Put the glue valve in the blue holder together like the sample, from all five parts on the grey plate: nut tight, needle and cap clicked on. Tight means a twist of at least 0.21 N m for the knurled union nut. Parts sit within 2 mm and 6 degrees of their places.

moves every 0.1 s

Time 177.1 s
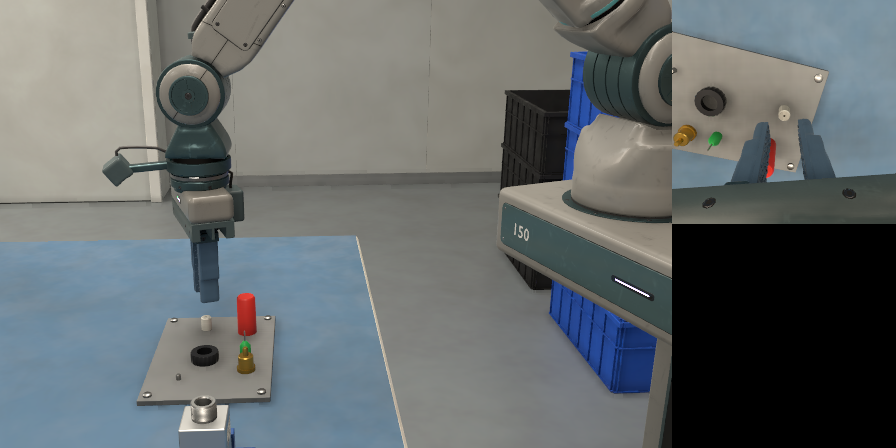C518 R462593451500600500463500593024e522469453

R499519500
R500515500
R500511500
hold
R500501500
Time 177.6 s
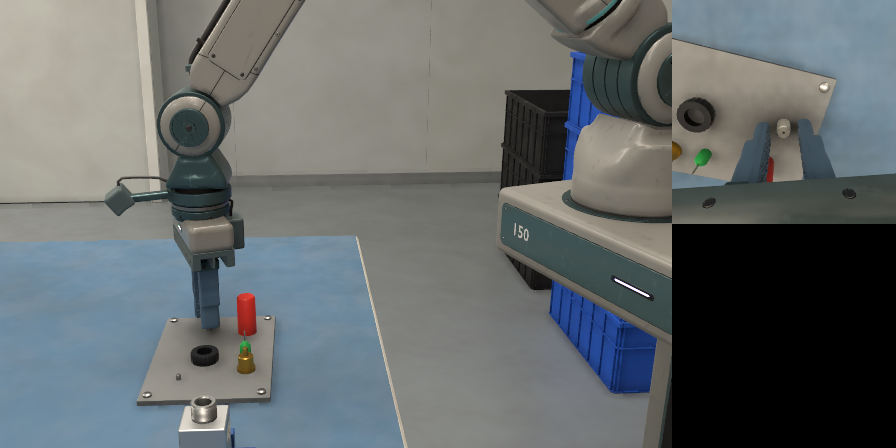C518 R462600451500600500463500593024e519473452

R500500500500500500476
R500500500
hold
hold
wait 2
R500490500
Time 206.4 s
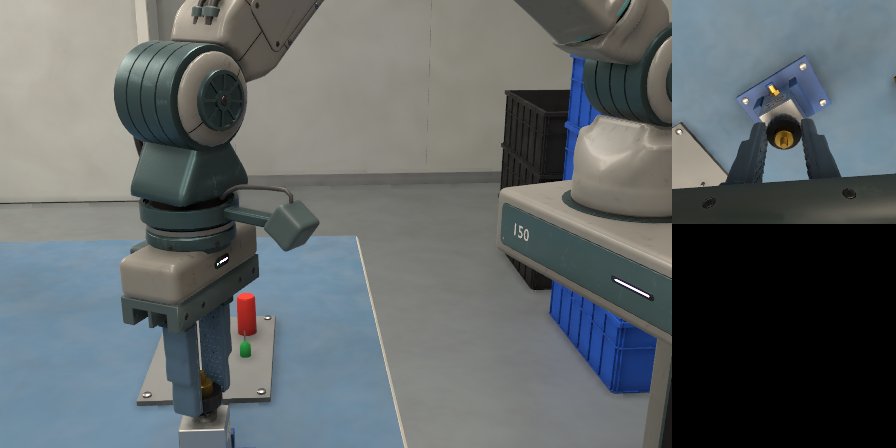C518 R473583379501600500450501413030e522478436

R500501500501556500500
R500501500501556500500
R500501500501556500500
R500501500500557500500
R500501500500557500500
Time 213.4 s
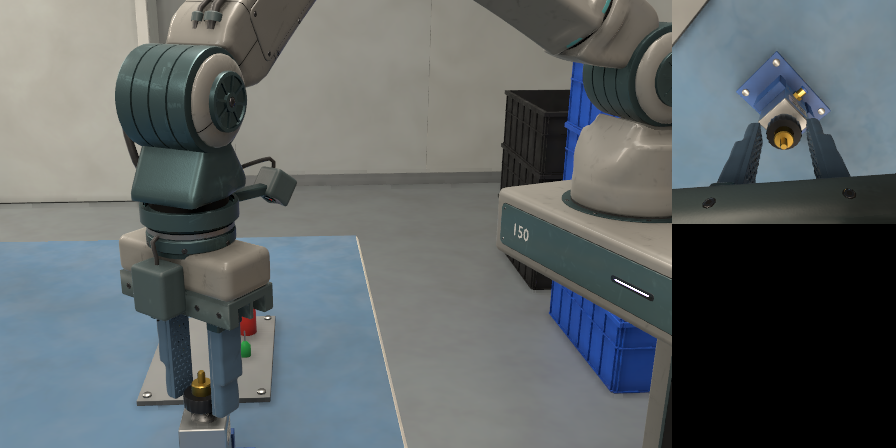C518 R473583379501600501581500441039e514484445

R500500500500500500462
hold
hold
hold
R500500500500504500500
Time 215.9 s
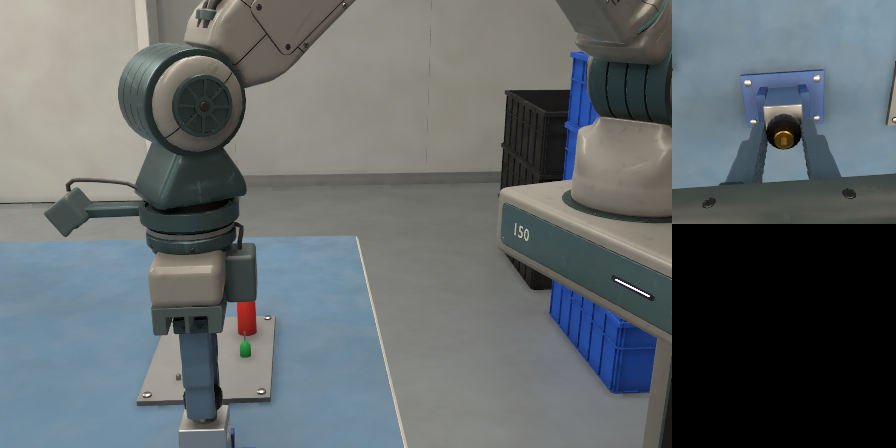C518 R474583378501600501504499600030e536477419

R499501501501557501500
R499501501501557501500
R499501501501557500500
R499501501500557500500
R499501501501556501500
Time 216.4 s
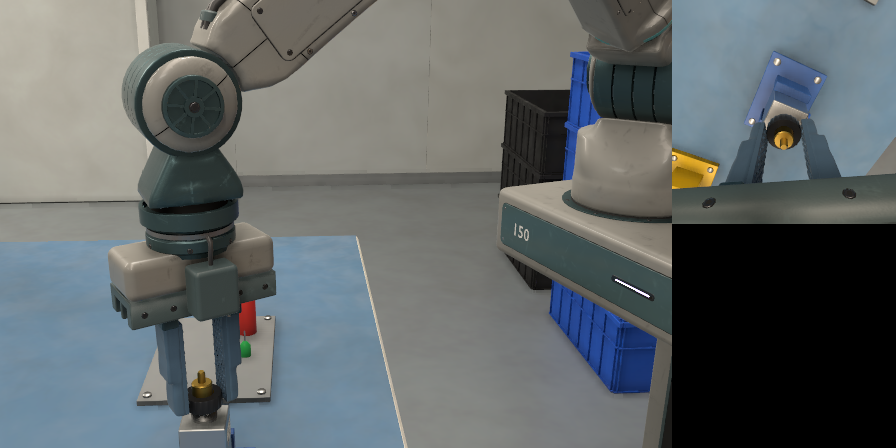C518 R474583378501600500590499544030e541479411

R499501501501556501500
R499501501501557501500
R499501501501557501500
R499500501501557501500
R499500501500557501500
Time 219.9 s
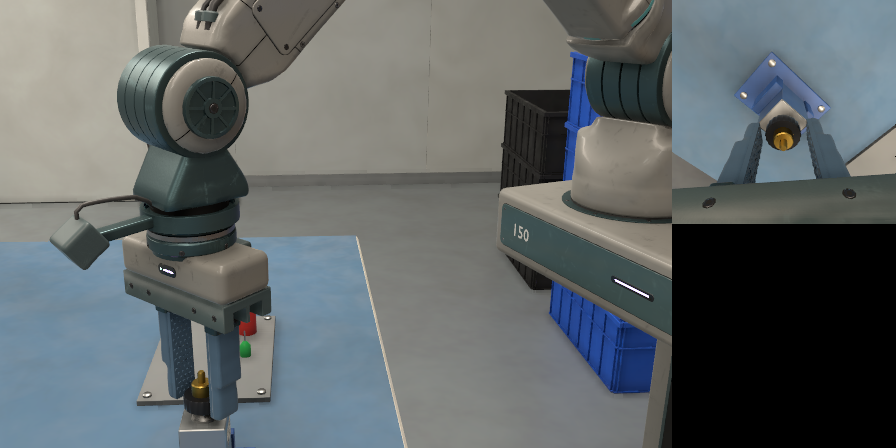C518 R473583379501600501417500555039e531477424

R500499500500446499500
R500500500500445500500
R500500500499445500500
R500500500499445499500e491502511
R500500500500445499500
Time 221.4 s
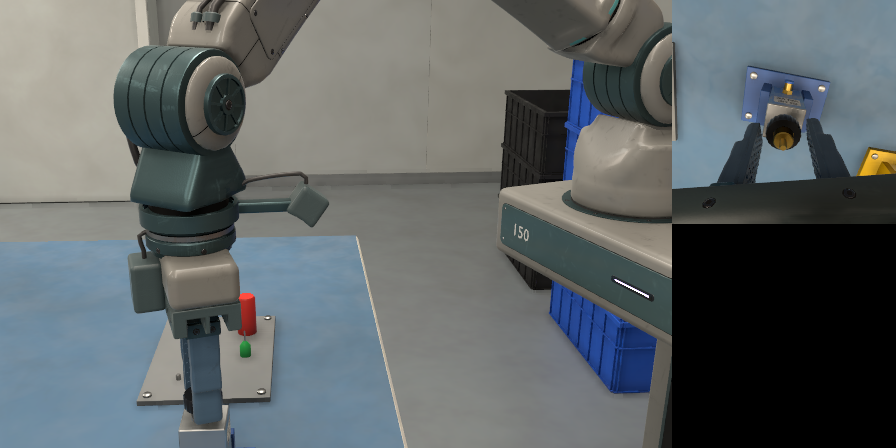C518 R473583379501600501531501405039e517482441

R500499501499500500462
R500500500
hold
hold
R500500500500504500500
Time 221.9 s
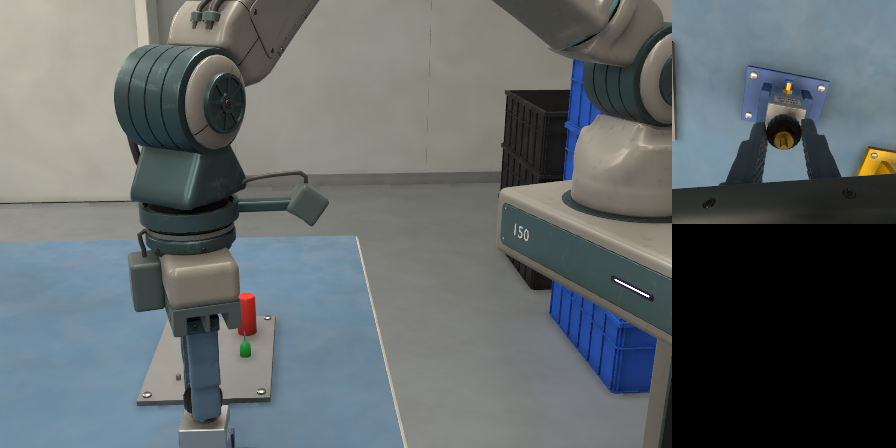C518 R473583379501600501531500405030e517482442

R500500500501523500500
R500500500501543500500
R500500500501552500500
R500500500501553500500
R500500500501553500500
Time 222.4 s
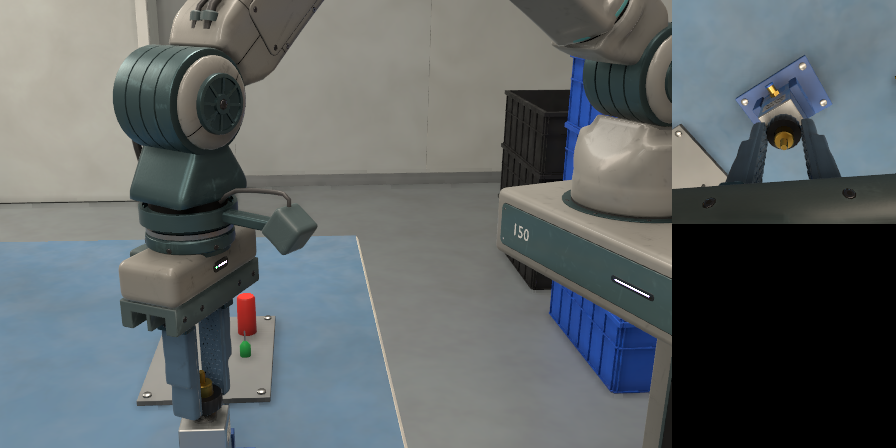C518 R473583379501600500450501414030e521479437

R500500500501554500500
R500500500501554500500
R500500500501553500500
R500500500501553500500
R500500500500554500500
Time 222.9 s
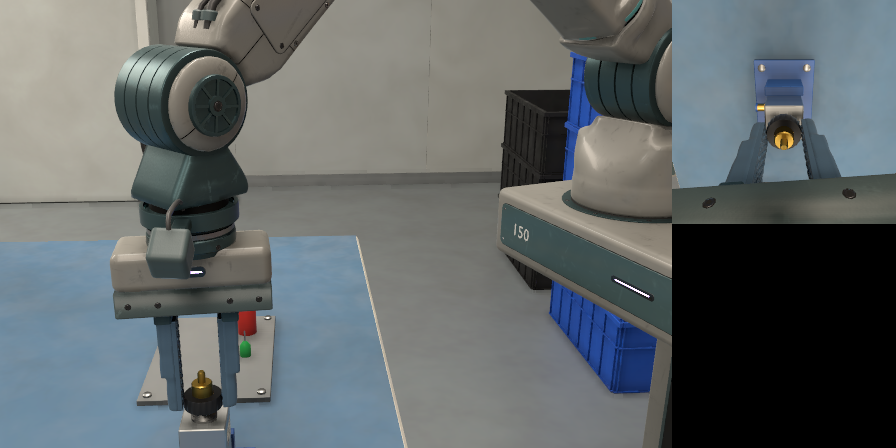C518 R473583379501600501400501497030e527477430

R499500500500554500500
R499500500501553500500
R499500500501553500500
R499500500500554501500
R499500500500554501500
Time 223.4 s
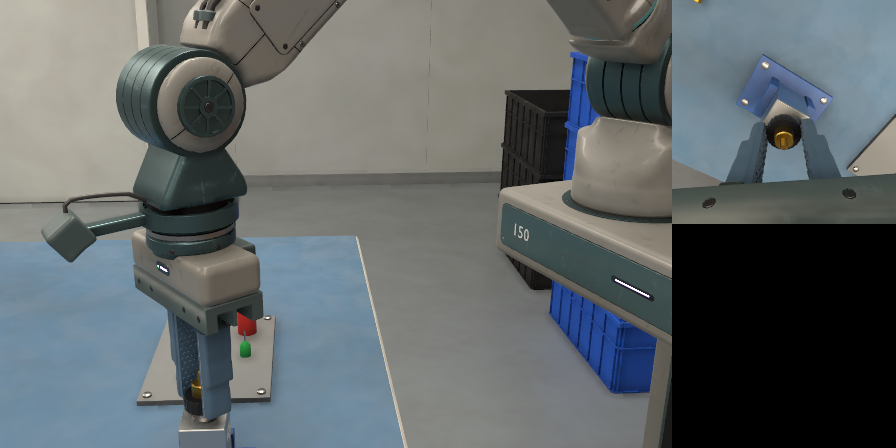C518 R473583378501600500446500584030e532477423

R499500500501554501500
R499500501501554501500
R499500501501553501500
R499500501501553500500
R499500501501554500500
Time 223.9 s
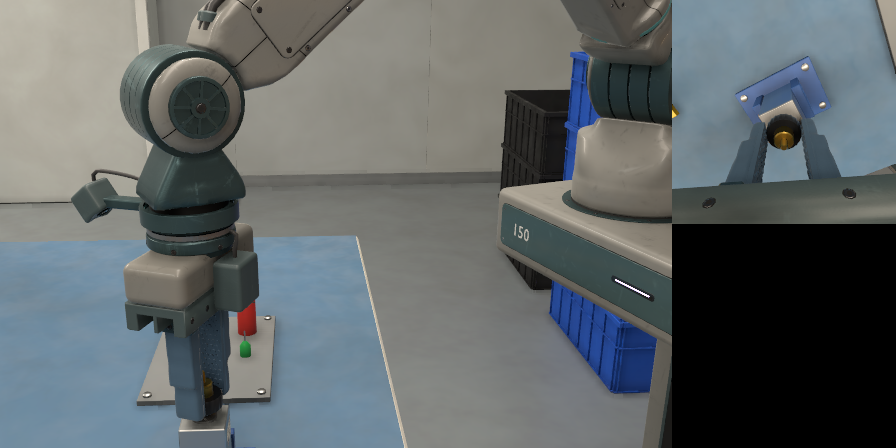C518 R474583378501600500543499590030e538478416

R499500501501554501500
R499500501501553501500
R499500501501553500500
R499500501501554500500
R499500501501554501500
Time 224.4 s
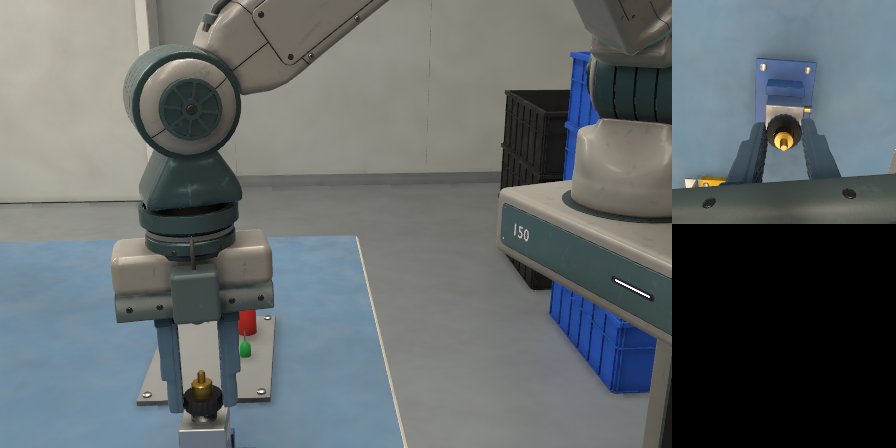C518 R474583378501600501599499511030e543481409

R499500502501553501500
R499500502500549501500
R499500502500544501500
R499500502501536501500
R499500501501527500500
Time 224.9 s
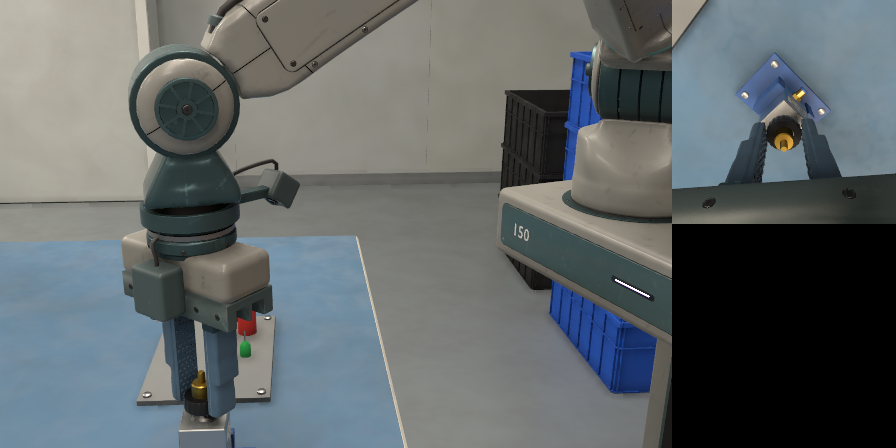C518 R474583378501600501577500436030e548484403

R499500501500518500500
R499500501500511500500
hold
hold
R499500502501501500515
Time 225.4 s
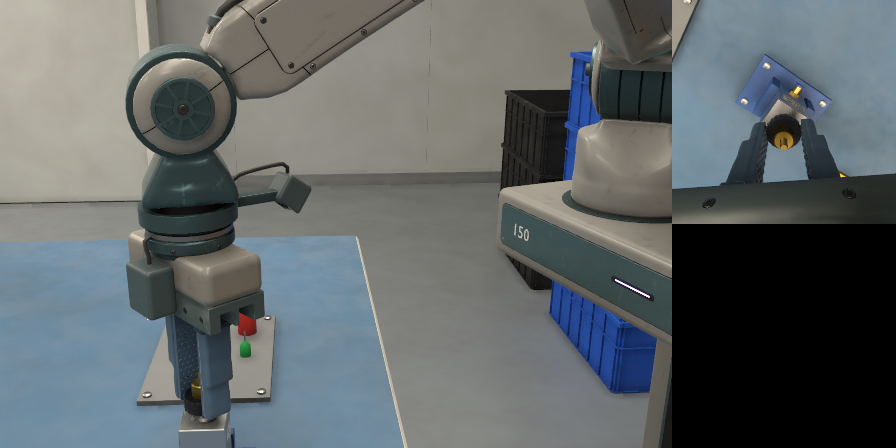C518 R474583378501600500567500426031e548485402

R499500502501501500513
R501501501500500500500
R501500500
hold
hold
hold
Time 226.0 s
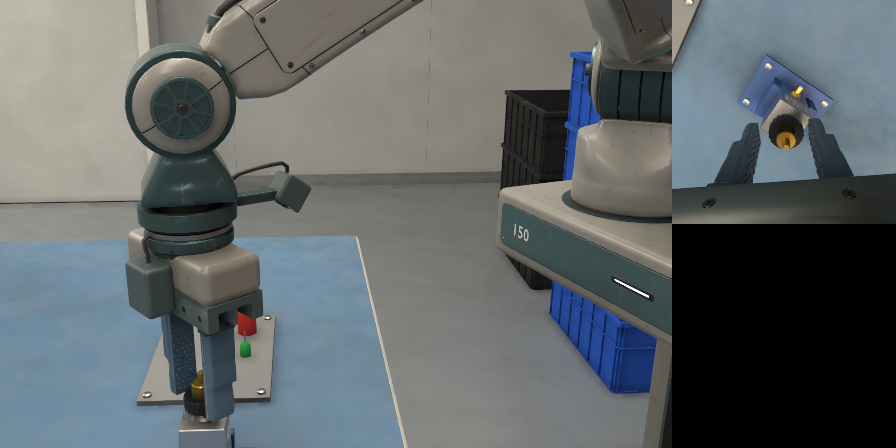C518 R473583378501600501567500425042e548485402

R500491501500499500500e504497499
R500481503500497500500
R500475513500487500500
R501476526500475500500
R501487538499463500500
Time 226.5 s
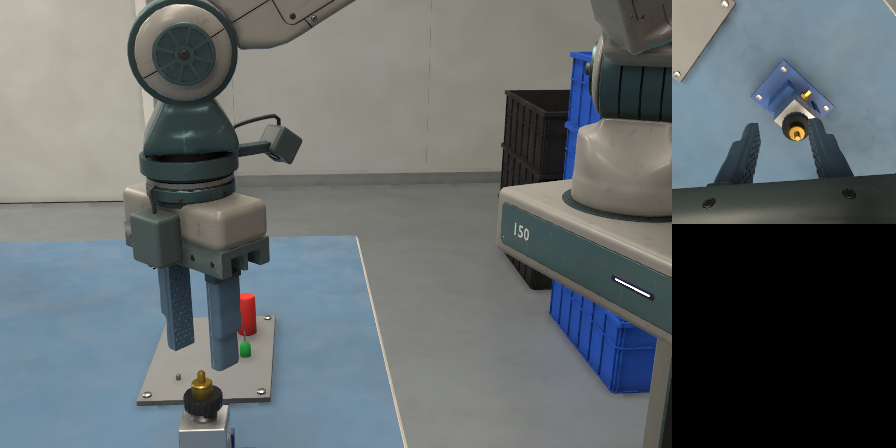C518 R473574384501600501580500440042e550478406

R502501545500456500482
R501510548500454500500
R502512547500453499500
R502512547500453499500
R502511547500453500500
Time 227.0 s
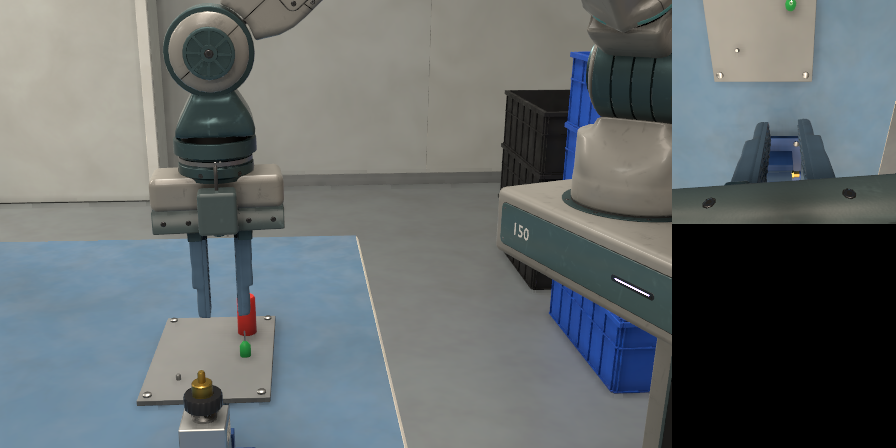C518 R474578409501600500597499522024e543466423

R502511547500453500500
R501512547500454500500
R501515542500459500500
R501516534500466500500
R501516520500479500500
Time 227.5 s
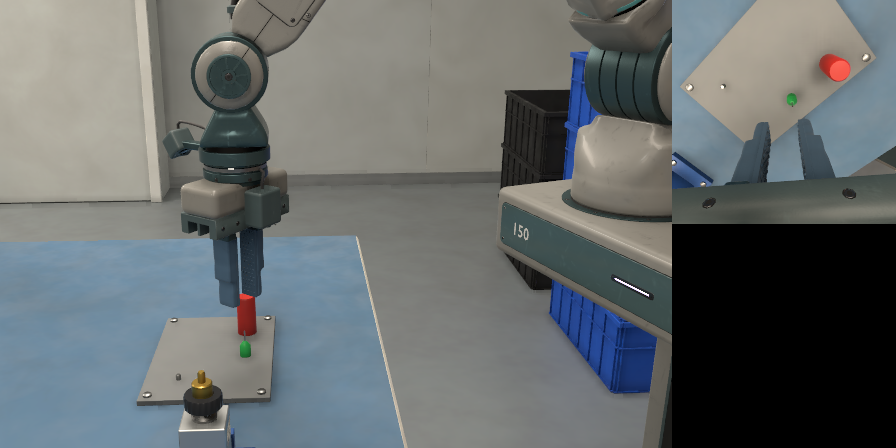C518 R474586433500600500552500585024e535462440

R500515508500492499500
R500510501500498499500
R500503500
hold
hold
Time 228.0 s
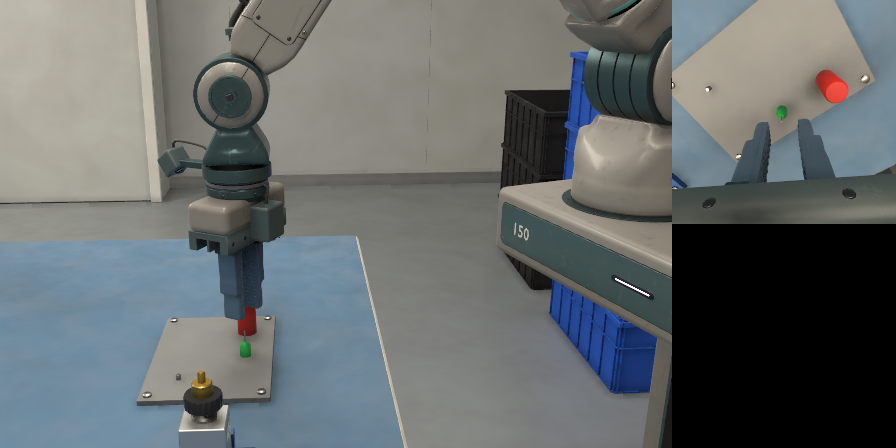C518 R475590435501600500546500589024e532464441

R500507498
R501515498
R501521498
R500522499
R500518500
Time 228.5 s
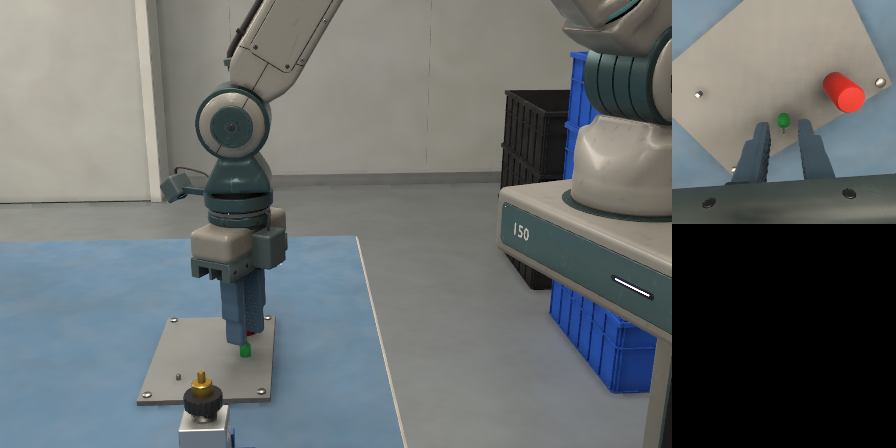C518 R475598434501600500546500589024e528469440

R500512500
R500506500
hold
hold
R500500500500500500476
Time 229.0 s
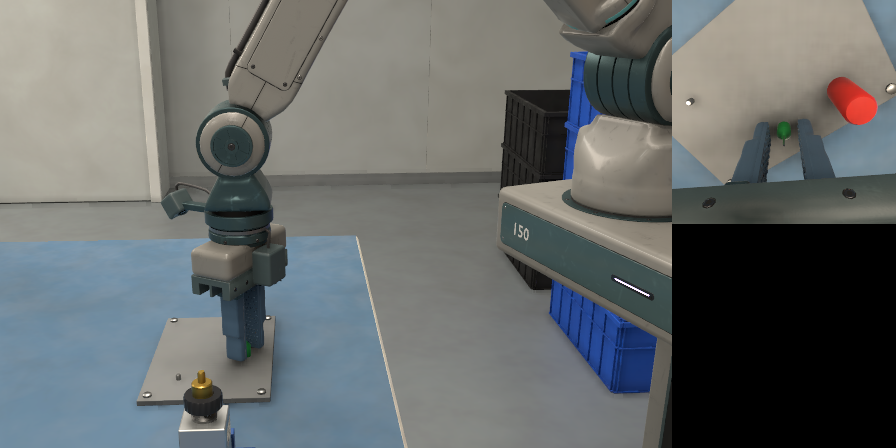C518 R475601434501600500546500589024e526471439

hold
hold
hold
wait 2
R500490500
R500478500
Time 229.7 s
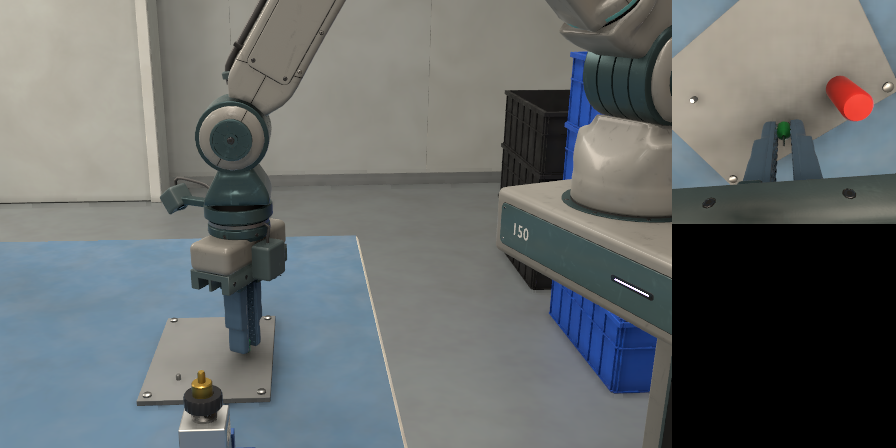C518 R475598434501600500546500589012e527470439

R500465496
R500458490
R499461476
R499469463
R498479454
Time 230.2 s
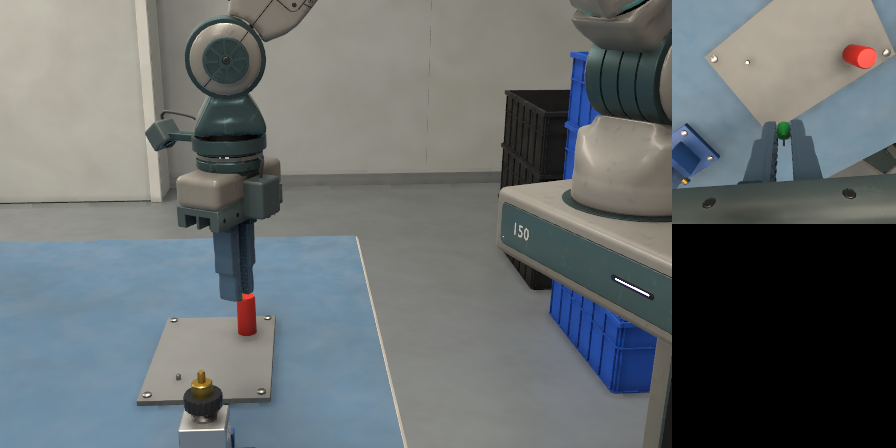C518 R474579422501600500546500589012e538461437

R498485451500500501500
R499488450
R499488449
R498488449
R498488450
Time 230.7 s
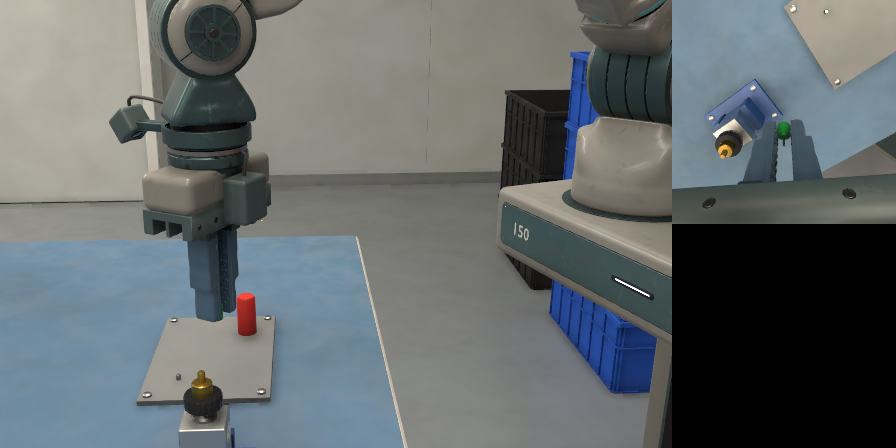C518 R474572394500600500546500589012e542465426

R498491453
R498496459
R499505474
R500512489
R500509497
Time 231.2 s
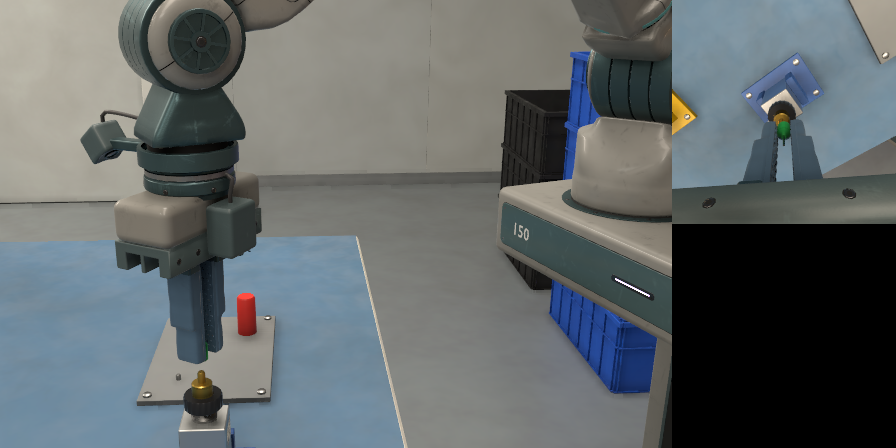C518 R473574379500600500546500589012e541473418

R500503499
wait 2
R500500500
R501501499
R501504499
R500507499
R500508500
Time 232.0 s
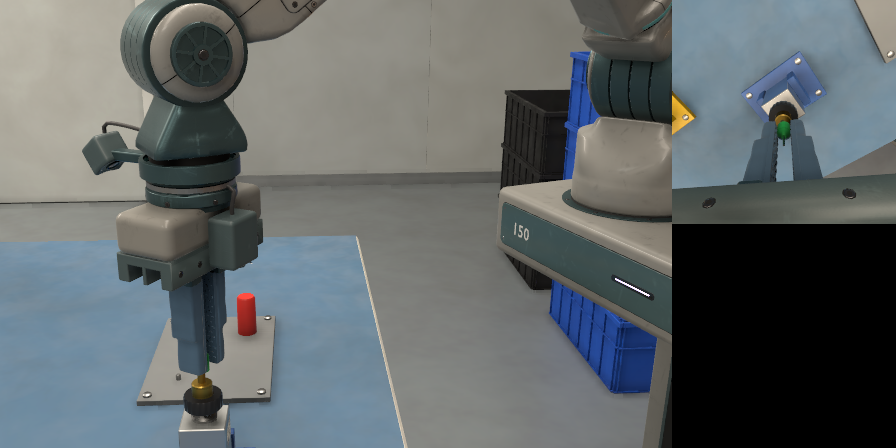C518 R474575378500600500546500589012e540474417

R500508500
R500508500
R500508500
hold
hold
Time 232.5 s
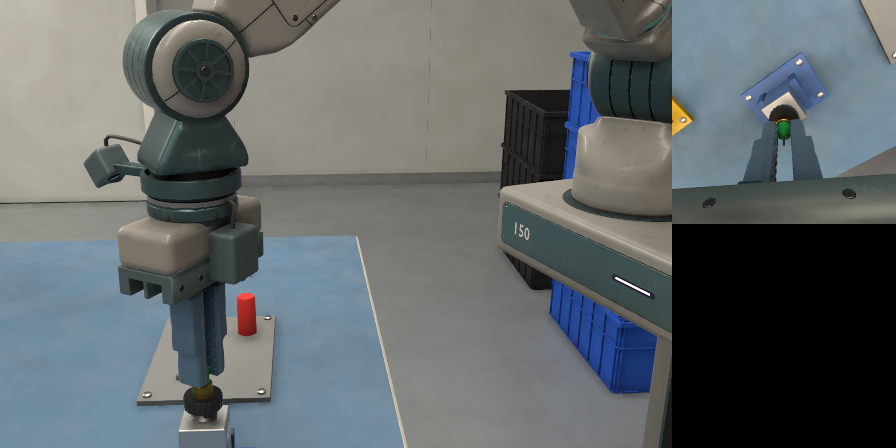C518 R474577378500600500546500589012e540475417

R500503500
R500499500
R500498500
hold
hold
R500498500500500500514
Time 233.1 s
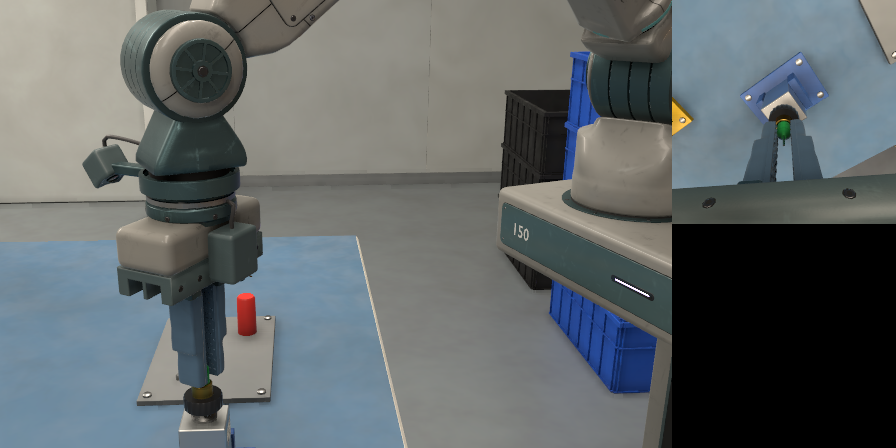C518 R474577378500600500546500589012e540475417

R500498500500500500513
hold
hold
hold
hold
R500490502
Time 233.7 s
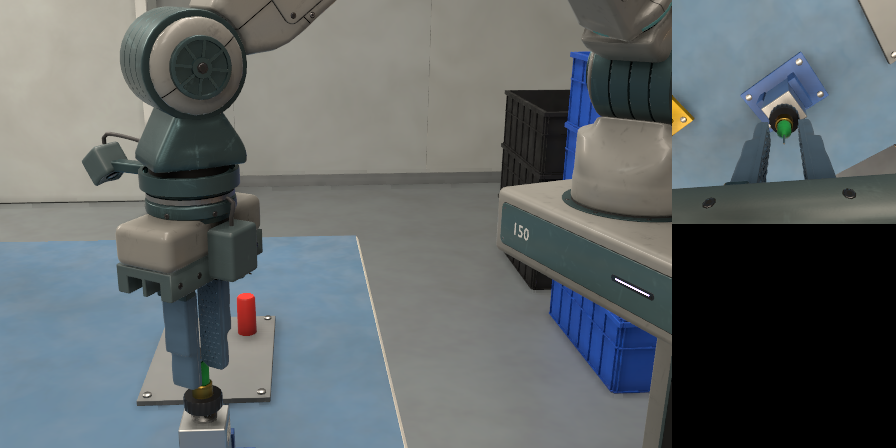C518 R474577378500600500546500589025e540474417

R500481506500500500510e508491503
R500477518e509485509
R501480530e507480517
R500492542e502481521
R500505548
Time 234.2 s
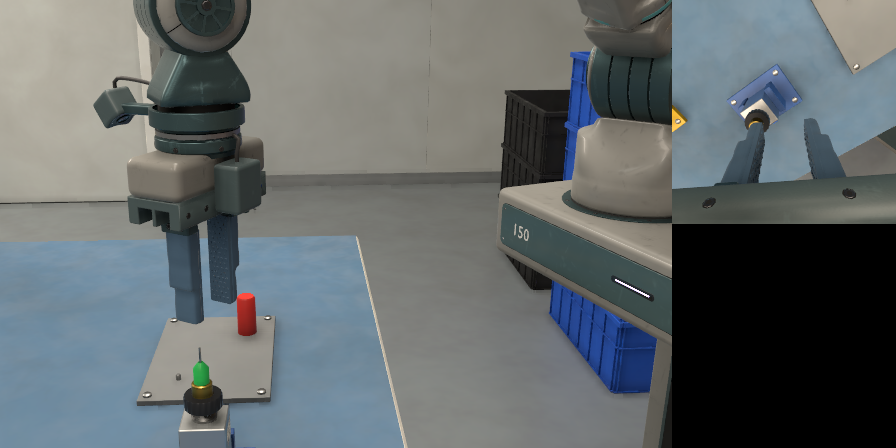C518 R474568390500600500546500589035e543466424

R500512549
R500513548
R501513548501499500500
R501513549
R500512549
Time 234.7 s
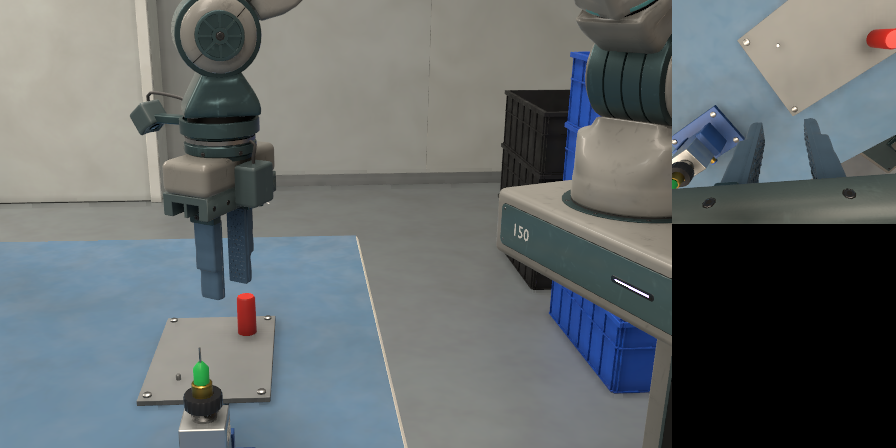C518 R474575417500600500545500589035e541461434

R500512549
R501513548
R501513547
R500514542
R500516535
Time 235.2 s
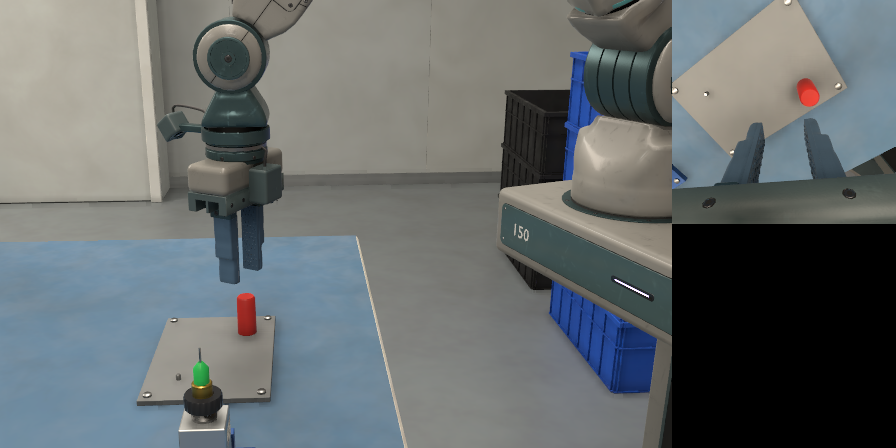C518 R474582443500600500545500589035e535460445

R500517522500500499500
R500516509
R500510501
R500503500
hold
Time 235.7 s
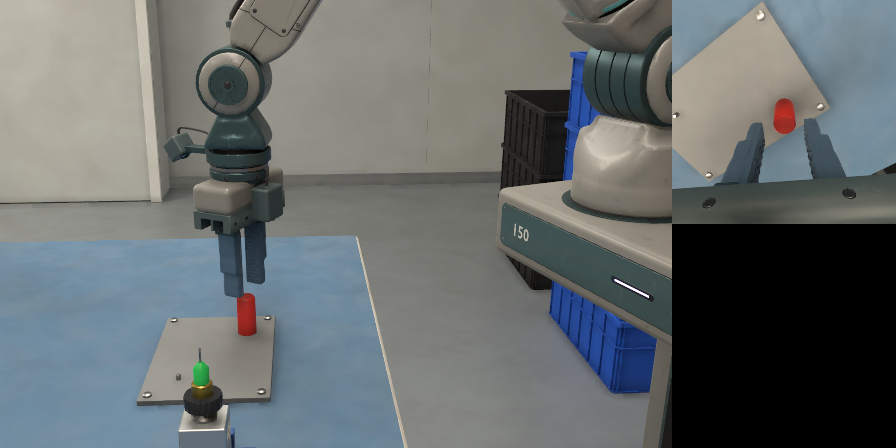C518 R474589449501600500545500589035e531463448

hold
R501506500
R501512500
R500516500
R500516500
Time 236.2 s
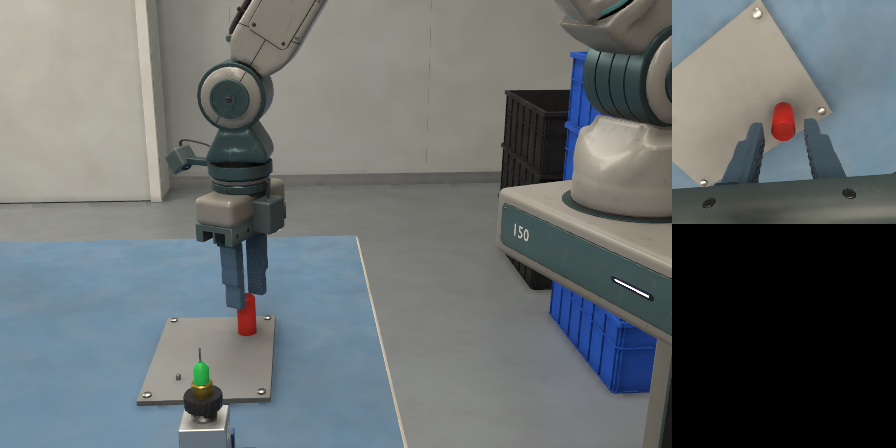C518 R474593449501600500545499589035e528465447

R500514500
R500510500
hold
hold
R501500500500500500466
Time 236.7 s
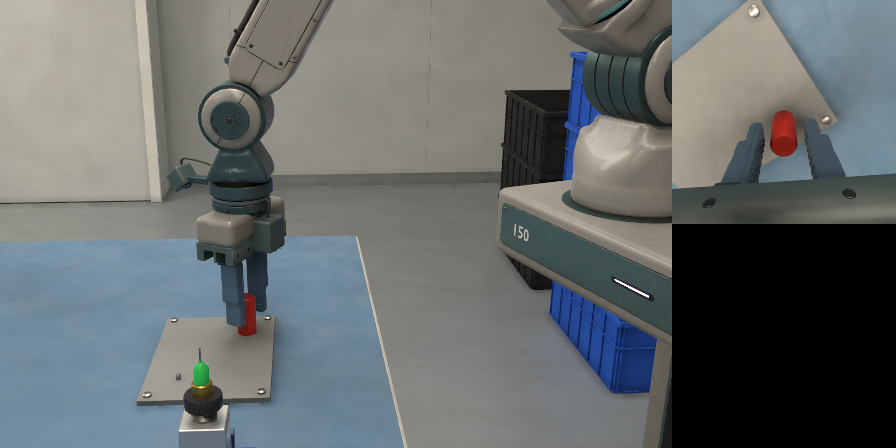C518 R474598449501600500545500589035e526468447

hold
R500500500
hold
hold
hold
R500490500
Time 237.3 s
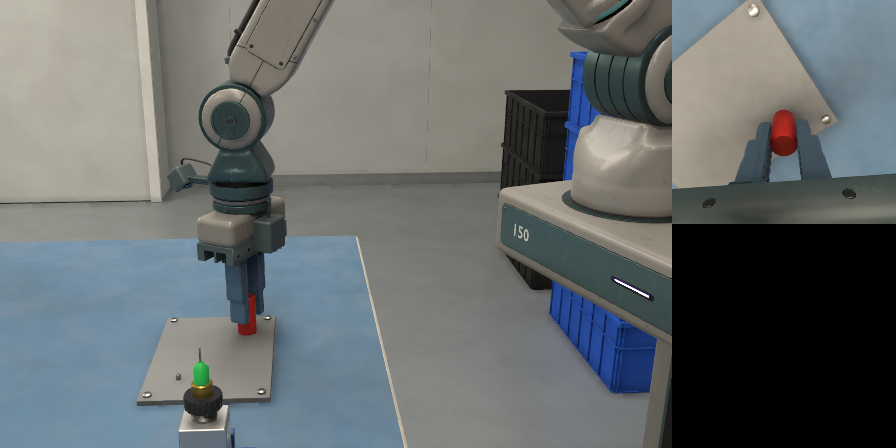C518 R474597449501600500545499589020e526468447

R500479499
R500468496
R500462491
R499463480
R500469467
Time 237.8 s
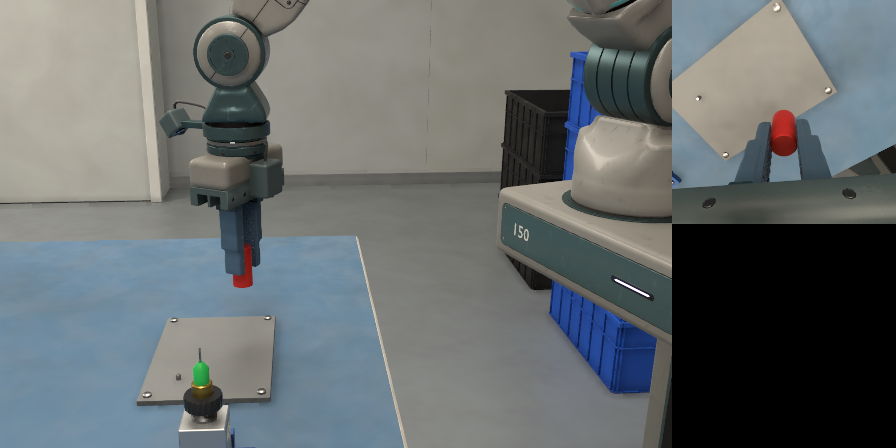C518 R474579442501600500545500589020e535459446

R499477458
R499485453
R499488452
R500489452
R500488452
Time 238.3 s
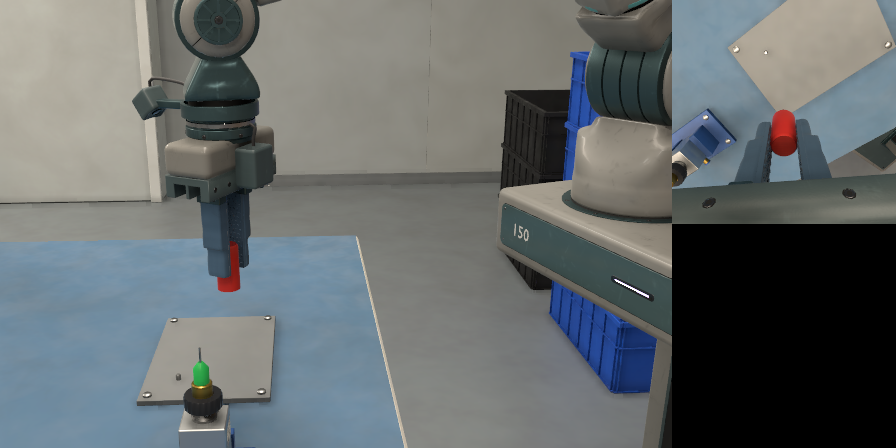C518 R474571416501600501545499589020e541459436

R500488452500500501500
R500488452
R500489452
R499489452
R499490453
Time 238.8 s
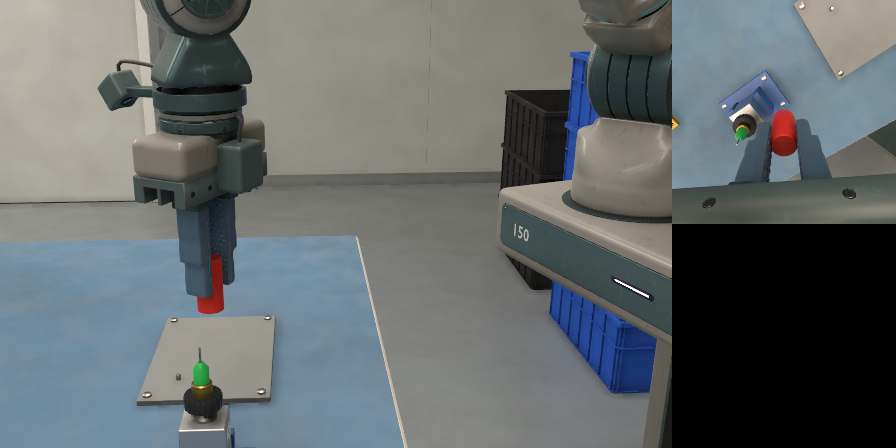C518 R474564390500600501545499589020e544464426

R500497459
R500506467
R499512481
R500514493
R500508499
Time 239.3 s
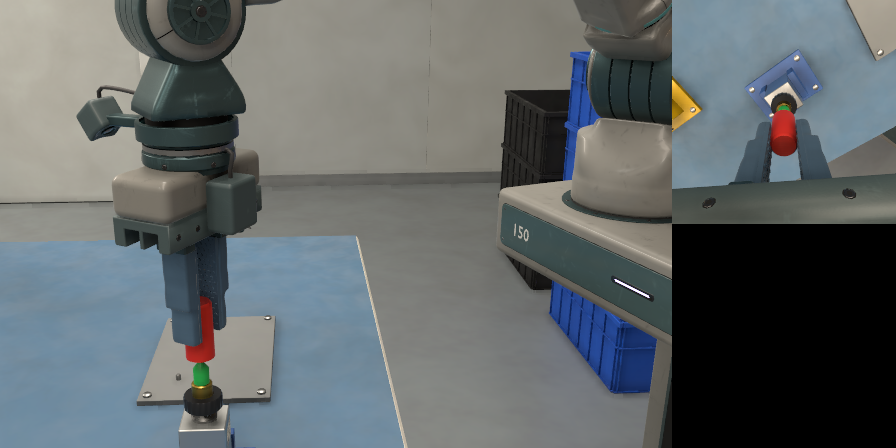C518 R474569378500600501545499589020e542471418

hold
hold
R500502501
R500505501
R500508501
R500509500
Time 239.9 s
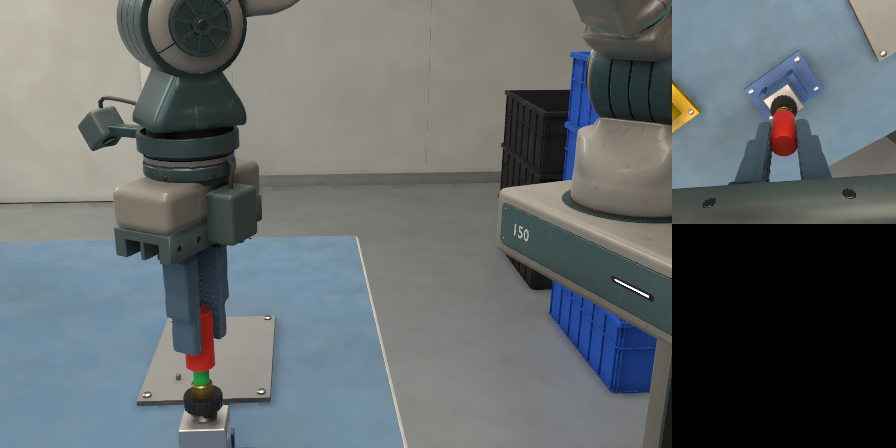C518 R474571378500600501545499589020e542472418

R500510500
R500510500
R500509500
R500509501
R500509501
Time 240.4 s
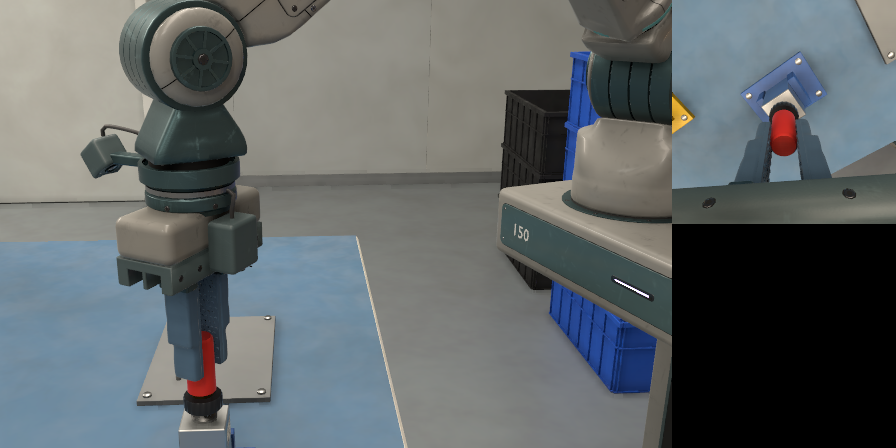C518 R474576378500600501545499589020e540474417

R500508500
R500507500
hold
hold
R500503500
R500499500
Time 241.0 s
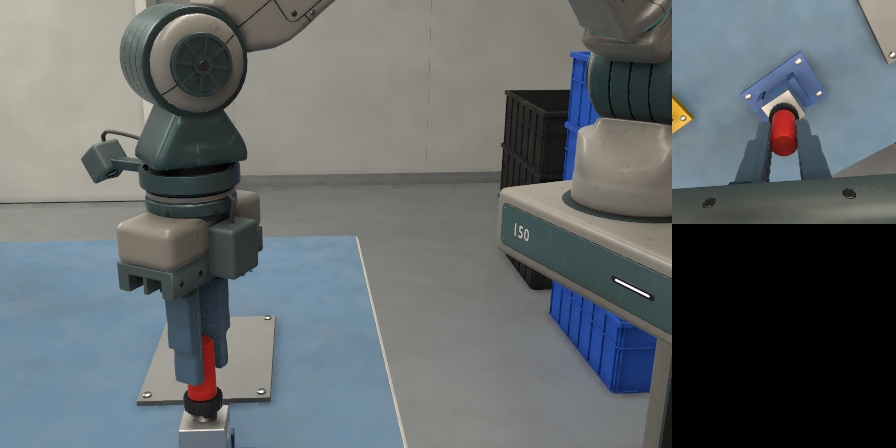C518 R474576378500600501545499589020e540475417

R500498501
hold
hold
R500498500500500501514
hold
hold
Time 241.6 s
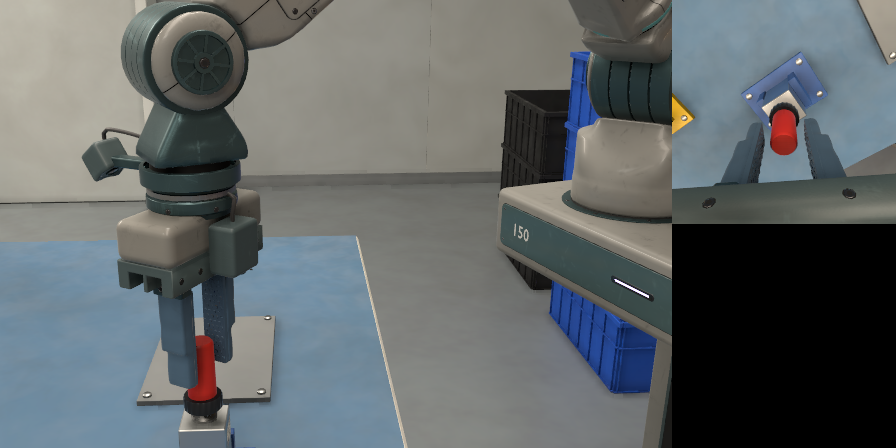C518 R474576378500600500545500589034e540474417

hold
hold
hold
R500490501
R500479500
R500469500
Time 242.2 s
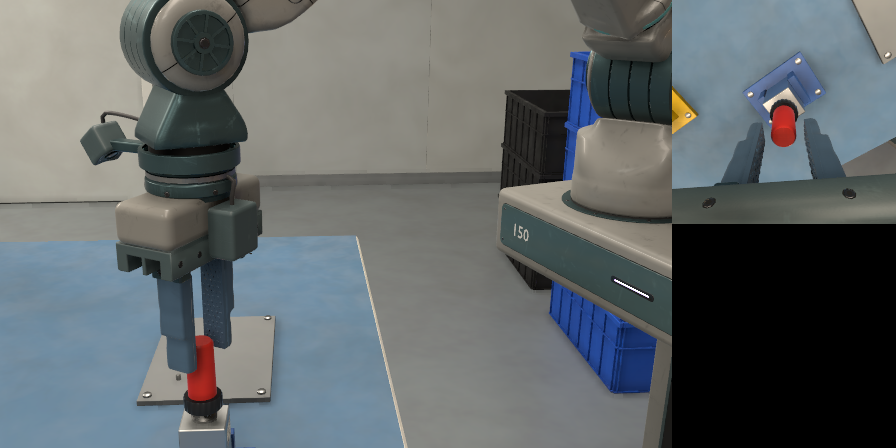C518 R474572378500600500545500589034e542472418

R500465500
R500471500500500499500e507491503
R500480500
R500491500
hold
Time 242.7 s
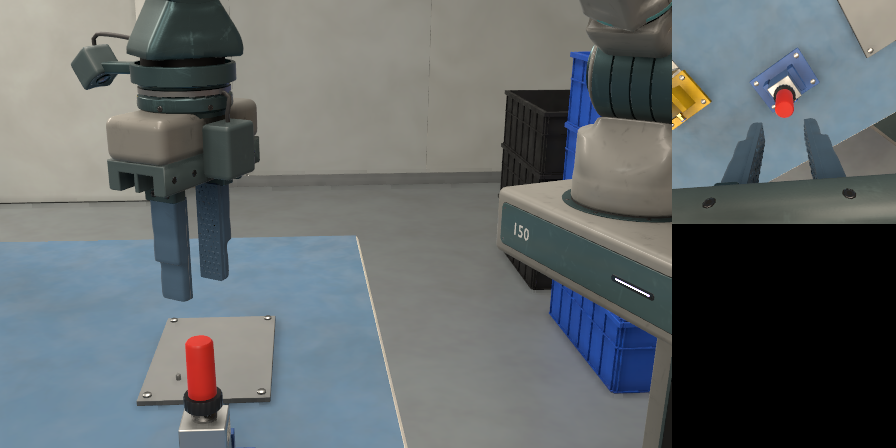C518 R474559378500600500545500589034e545468420

hold
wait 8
R500499500
hold
hold
hold
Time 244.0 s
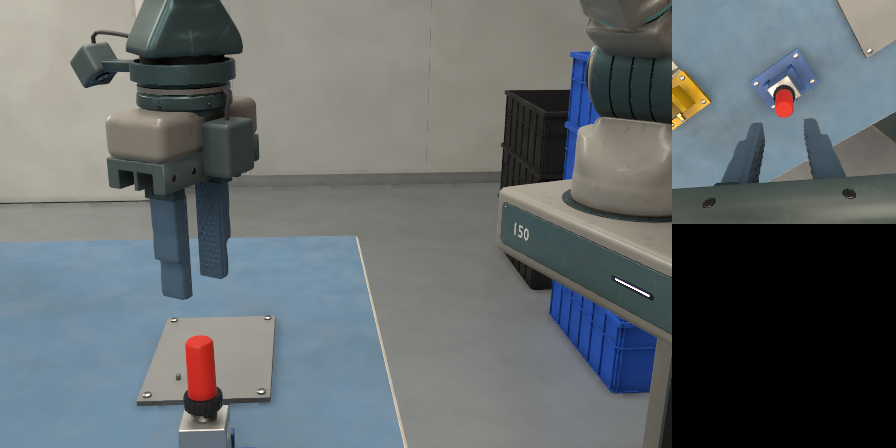C518 R474558378500600500545500589034e545468420

done
